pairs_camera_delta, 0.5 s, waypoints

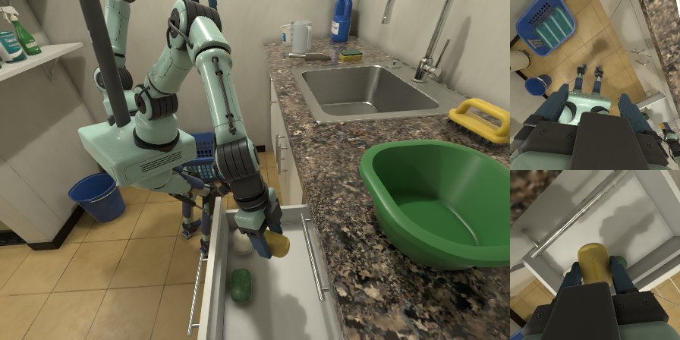R 35 161 528, 29 80 52, -45 59 -67, 53. L -192 -612 897, 7 77 64, 73 40 -56, 94. Camera 1264, -7 -77 -64

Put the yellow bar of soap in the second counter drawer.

R: position x=+22 y=+108 z=+82 rotation rx=+0.0 ry=+0.9 rz=+0.3 grip=-10 | L: position x=+0 y=+0 z=+0
